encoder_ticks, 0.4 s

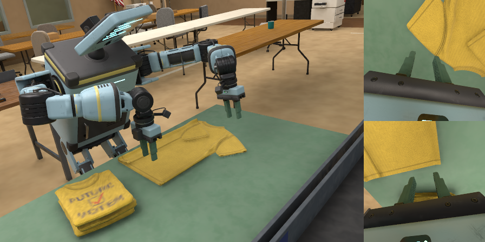R joints 131 22 -101 91 -80 83 -23, 528 -75 909, 0 0 -100, 100 2 0, 39. L joints 131 53 -98 94 -90 83 -49, 578 326 928, 15 1 -99, -99 0 -15, 40. Torso joints 365. Base. Camera 1345 -589 1453, -70 58 -41, 67 74 -10
3533,2294,903,3088,1134,2998,1790,39,3534,2650,928,3113,1029,2996,1488,40,365,0,0,2048

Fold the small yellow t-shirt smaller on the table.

3530,2286,904,3062,1133,2999,1774,39,3530,2633,931,3086,1025,2990,1481,40,365,0,0,2048
